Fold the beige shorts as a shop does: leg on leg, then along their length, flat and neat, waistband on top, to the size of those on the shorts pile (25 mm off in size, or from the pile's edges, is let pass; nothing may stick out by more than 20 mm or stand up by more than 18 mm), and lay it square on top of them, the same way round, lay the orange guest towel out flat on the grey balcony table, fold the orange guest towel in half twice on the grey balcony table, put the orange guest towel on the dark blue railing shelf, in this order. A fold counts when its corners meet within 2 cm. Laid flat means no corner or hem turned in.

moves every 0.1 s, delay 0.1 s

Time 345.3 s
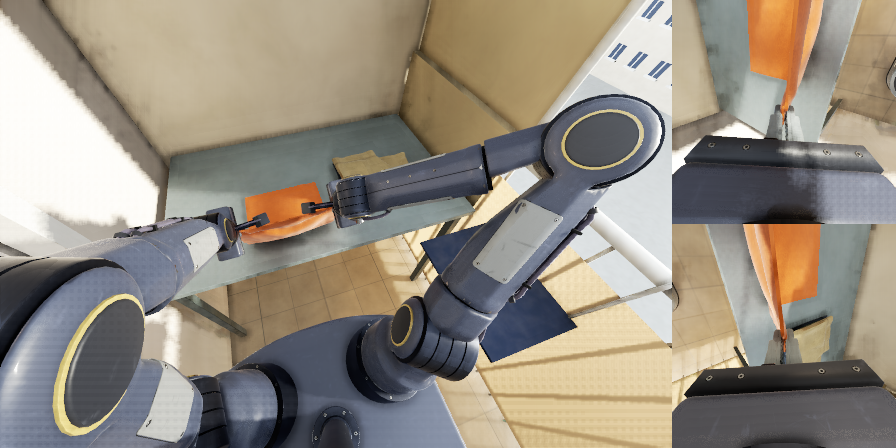C555 R495635364483583553475444579004e569546315 L430634343483583553525556421004e457531259

R491502527496500499500 L490502527496500499500
R491502527496500499500 L491502526496500499500
R491502526496500498500 L491502526496500498500
R491503525496500498500 L491504525496500498500
R492506523497500499500 L492507523497500499500
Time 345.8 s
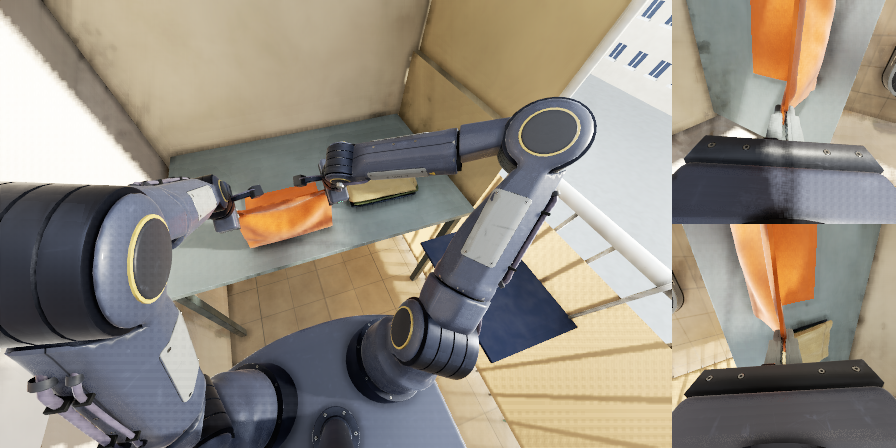C555 R490635379485588546473452583004e567554328 L425635358485588546527548417004e454534274

R493509522497500499500 L493509522497500499500
R493513522498500499500e492521521 L493512521498500499500
R492516521498500499500 L492516521498500499500
R493520520498500499500 L492520520497500499500
R494521518498500499500 L493522518497500499500
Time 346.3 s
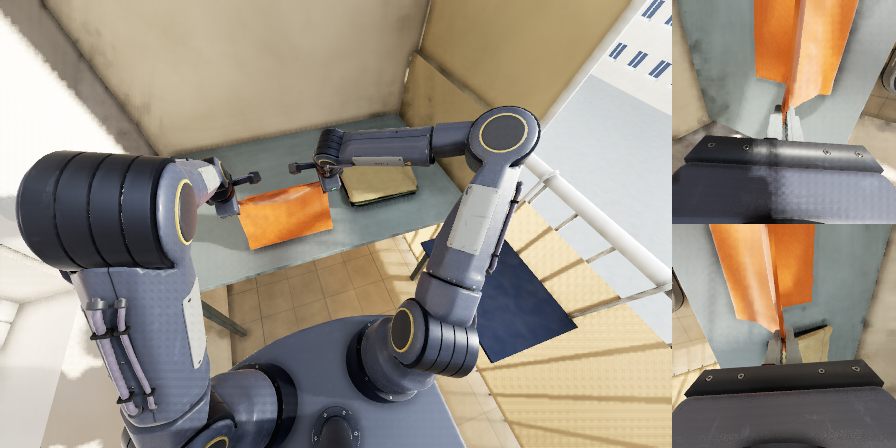C555 R486642392487590541472457586004e562564339 L421641371486590541528543414004e451541288

R495520515498500500500 L495520515498500499500
R496517511498500500500 L496517511
R497512507 L497512507499500499500
R498508504499500499500 L498508505
R499504502
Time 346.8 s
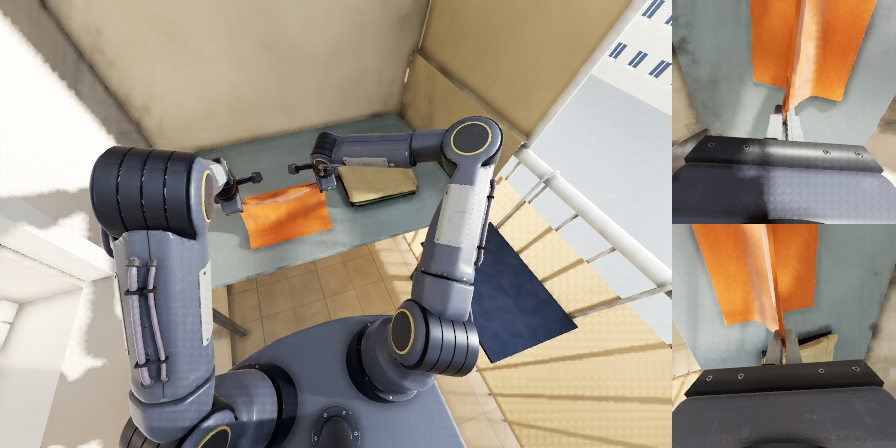C555 R483652400488592538472460587004e557572345 L419652379488592537528539413004e449549299

L499501499
hold
hold
hold
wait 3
R499500501 L499501501
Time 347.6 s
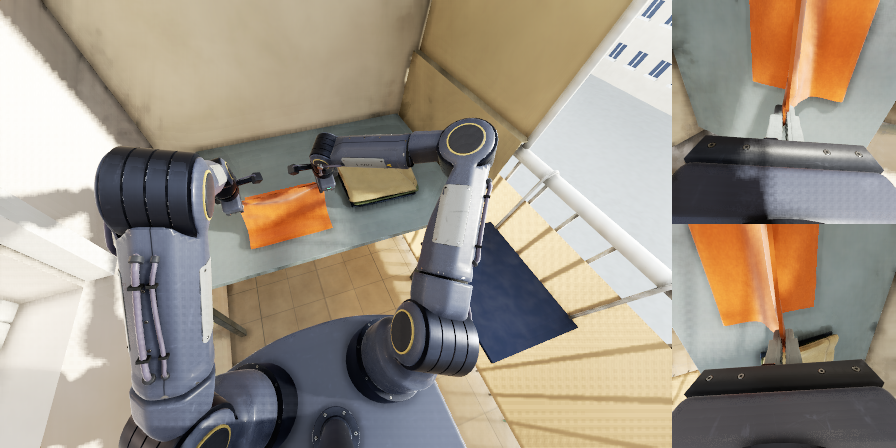C555 R483653401488592537472461588004e557573346 L418653380488592537529539413004e448550300

R499503503 L498503503
R498506506 L498506506
R497508509 L498508509
R496511512 L497511512
R496513514501500500500 L495514513501500500500
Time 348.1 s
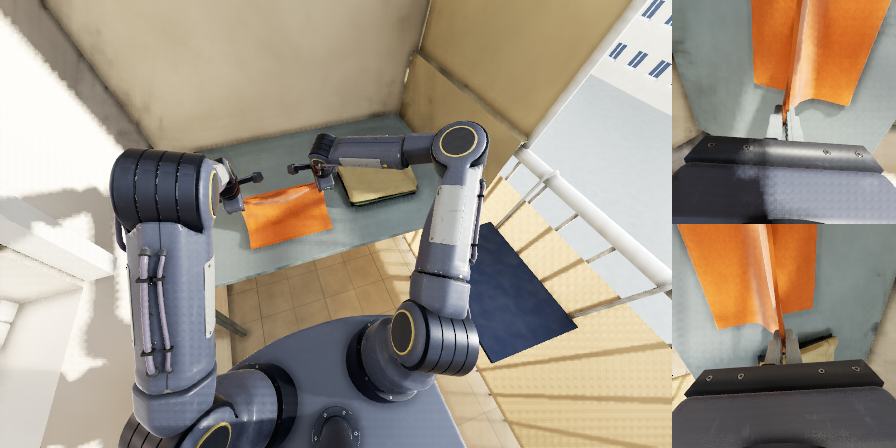C555 R482656404488592537472461588004e555576348 L418656383488592537529539412004e447553303

R496515514 L495515514
R495514514 L495514514
R495515514501500501500 L496514514
R496515513 L495515514
R496515513 L495515514501500501500
